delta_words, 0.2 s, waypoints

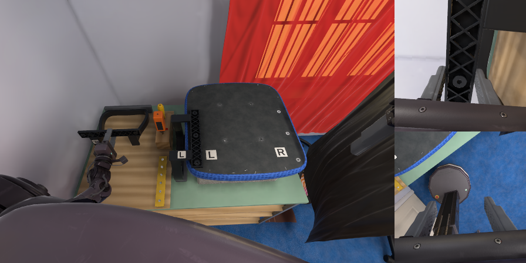R 287 239 121, 0 100 0, 90 0 -45, 69. L -398 688 461, -6 6 100, -1 100 -6, 41. Base. Head 17 55. Camera 846, 0 82 57, 100 0 0

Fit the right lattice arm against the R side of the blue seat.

R near 1 tipaway 0 L right 15 up 54 away 12 ccw 1 tipleft 1 close 10 B500500500
